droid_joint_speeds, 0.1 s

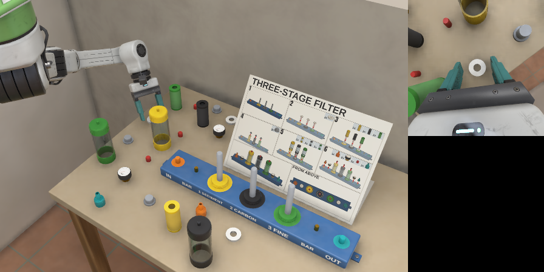R joints -46 61 96 51 -97 -84 -55, 811 39 30, -31 -41 -86, -80 61 0, 64. Torso joints 498. Base. Camera -144 -689 1002, 65 35 -68, 45 -89 -3

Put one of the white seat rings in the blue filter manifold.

[0.03, -0.02, -0.01, -0.08, 0.01, 0.01, 0.05, 0.32, 0.001, 0.000, 0.000, 0.00]
